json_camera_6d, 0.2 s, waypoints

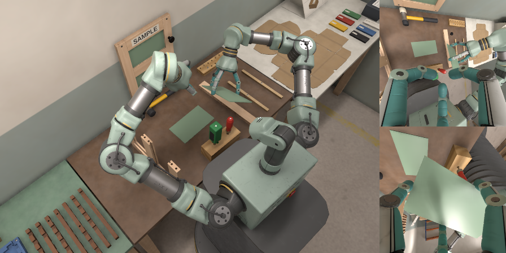R 137 -163 1266, -20 91 36, 48 41 -77, 131, tips 0 -71 149, 65 37 148, -65 37 147. L -16 -156 1006, 24 2 97, 29 -96 -5, 26, tips 0 21 133, 18 -10 133, -18 -11 133. Base. Camera 1233, -3 -54 -84
{"right": {"position": [0.137, -0.163, 1.266], "rotation": [0.851, -0.016, 0.525, 0.483, 0.414, -0.771], "gripper": 0.131, "thumb": [0.000, -0.071, 0.149], "index": [0.065, 0.037, 0.148], "middle": [-0.065, 0.037, 0.147]}, "left": {"position": [-0.016, -0.156, 1.006], "rotation": [-0.928, -0.292, 0.232, 0.289, -0.956, -0.049], "gripper": 0.026, "thumb": [0.000, 0.021, 0.133], "index": [0.018, -0.010, 0.133], "middle": [-0.018, -0.011, 0.133]}, "base": [0.000, 0.000, 0.000]}

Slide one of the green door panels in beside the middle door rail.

{"right": {"position": [0.081, -0.162, 1.216], "rotation": [0.962, 0.218, 0.166, 0.110, 0.247, -0.963], "gripper": 0.116, "thumb": [0.000, -0.063, 0.150], "index": [0.038, 0.031, 0.151], "middle": [-0.039, 0.029, 0.151]}, "left": {"position": [-0.014, -0.156, 1.005], "rotation": [-0.924, -0.306, 0.230, 0.301, -0.952, -0.059], "gripper": 0.026, "thumb": [0.000, 0.021, 0.133], "index": [0.018, -0.010, 0.133], "middle": [-0.018, -0.011, 0.133]}, "base": [0.000, 0.000, 0.000]}
